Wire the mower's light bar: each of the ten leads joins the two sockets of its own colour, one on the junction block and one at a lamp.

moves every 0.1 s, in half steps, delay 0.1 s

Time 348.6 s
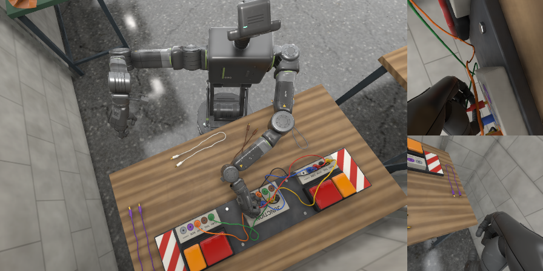C572 R414687322500600500458500409015t517526607i517568608m506543574r490540566l478539559e397678407 L554723239589539475527501596002t518466606i519444607m506454562r490457555l478458550e576691327

L504512503489500505500e508522501
L504512503487500504500t501483490i503516490m500501501e508526501
L504516503487500504500t502480488i504518488
L504516503489500507500t503477486i504520486
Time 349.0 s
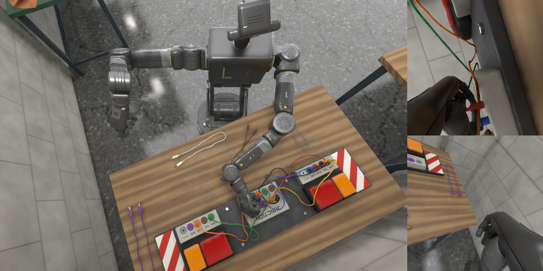C572 R414687322500600500458500409015t517526607i517568608m506543574r490540566l478539559e397678407 L554725239587539471527510596001t516465605i519443607m506455562r490457555l478458550e578694327

L504518503489500507500t505475484i505523483
L504522503491500505500t506474482i506525481
L504522503496500501500t507473481i506526480
hold
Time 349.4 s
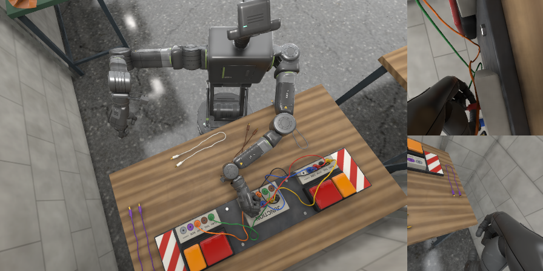C572 R414687323500600500458500409015t517526607i517568608m506543574r490540566l478539559e397678407 L554726240586540469526518595000t513464604i519443607m506455562r490457555l478458550e579696327

L504520501502500502500
L504520501503500504500
L506518501503502504500
L504516501506502503500
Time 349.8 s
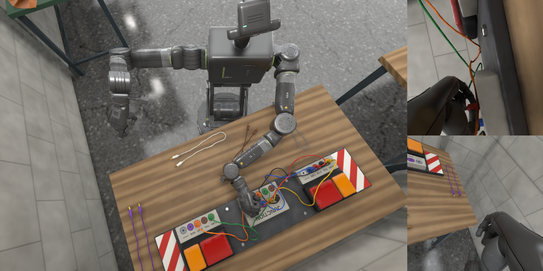C572 R414687323500600500458500409015t517526607i517568608m506543574r490540566l478539559e397678407 L554726240585542468526519595000t513463604i519443607m506455562r490457555l478458550e580696326

L504510501510500497500
L502502498518498488500
L502494498522500485500
L502486500522500485500
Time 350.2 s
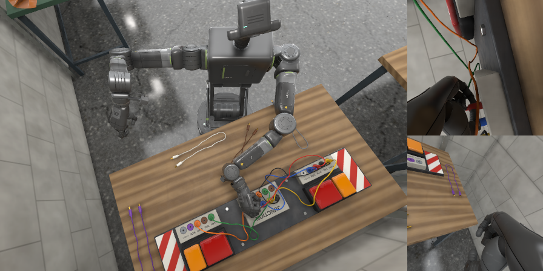C572 R414687323500600500458500409015t517526607i517568608m506543574r490540566l478539559e397678407 L554726240587541472526510596000t515464605i519443607m506455563r490457555l478458550e579695326

L502486500513500490500
L502490500
L502498502496500501500
L504504503492500503500
